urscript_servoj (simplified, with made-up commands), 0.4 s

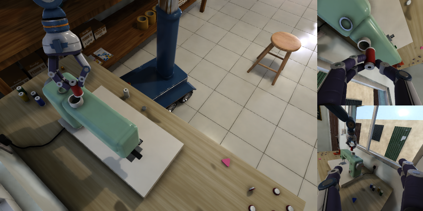R joints 153 15 128 110 -63 -89, 557 -71 461, 56 82 -10, 81 -52 27, 126, tips 0 -75 146, 12 74 147, -12 74 147. L joints 138 17 75 -42 -50 -19, 666 442 363, 21 38 -90, -87 49 1, 19, tips 0 18 145, 12 -17 146, -12 -17 146. Torso joints 798. Camera 709 879 813, -36 -41 -84, -78 62 3
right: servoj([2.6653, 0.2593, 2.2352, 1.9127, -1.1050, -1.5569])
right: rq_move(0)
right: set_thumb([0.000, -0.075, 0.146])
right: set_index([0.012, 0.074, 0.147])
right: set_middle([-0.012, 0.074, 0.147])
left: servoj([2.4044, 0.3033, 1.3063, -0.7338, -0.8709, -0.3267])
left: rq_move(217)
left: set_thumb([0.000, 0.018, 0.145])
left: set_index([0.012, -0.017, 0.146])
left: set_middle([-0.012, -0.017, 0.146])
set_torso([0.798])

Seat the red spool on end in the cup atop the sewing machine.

right: servoj([2.6654, 0.2596, 2.2354, 1.9111, -1.1057, -1.5566])
left: servoj([2.3448, 0.2758, 1.2297, -0.6750, -0.8755, -0.3697])
left: rq_move(248)
left: set_thumb([0.000, 0.006, 0.141])
left: set_index([0.012, -0.007, 0.143])
left: set_middle([-0.012, -0.008, 0.143])
